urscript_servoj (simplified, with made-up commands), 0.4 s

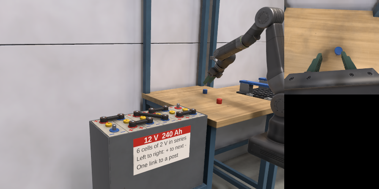R joints 4 28 87 17 31 -26, 638 -74 943, 59 10 -80, 17 -99 0, 54. Torso joints 353. Base. Camera -478 1168 1236, 82 -52 -23, -53 -85 0
servoj([0.0785, 0.4818, 1.5223, 0.2989, 0.5348, -0.4579])
rq_move(129)
set_torso([0.353])
set_base([0.000, 0.000, 0.0000])

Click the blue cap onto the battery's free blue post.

servoj([0.1063, 0.5319, 1.4983, 0.2716, 0.4905, -0.4085])
set_base([0.000, 0.000, -0.0002])
